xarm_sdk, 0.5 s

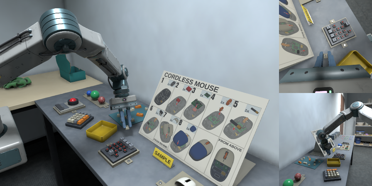R 547 -179 59, -13 -43 -89, -95 30 -1, 15. Camera 137 -791 505, 57 73 -38, 79 -62 -1
arm.set_servo_cartesian([547.4, -179.4, 58.7, -179.7, -27.0, -107.8])
arm.set_gripper_position(114)

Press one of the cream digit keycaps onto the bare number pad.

arm.set_servo_cartesian([522.1, -193.9, 75.5, -180.1, -27.1, -75.3])
arm.set_gripper_position(105)
